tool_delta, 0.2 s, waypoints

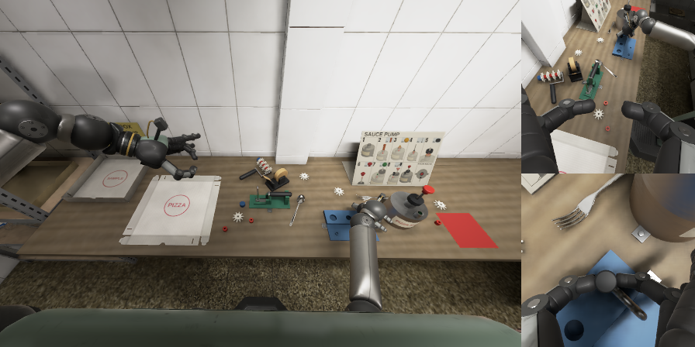R 505 757 400, 41 82 39, 73 -4 -68, 18, tips 0 -21 128, 23 97 133, 0 15 130, -23 97 134. L -186 366 353, 79 59 17, 21 0 -98, 29, tips 0 25 129, 23 -101 130, 0 -22 131, -23 -103 129. Base. Camera 1654, 0 76 65, 100 0 0

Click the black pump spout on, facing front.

R520509479500500500485t500507497i500493505m500488494r500493505 L500500500500500500501t500501500i500499499m500500500r500501501 B500500500
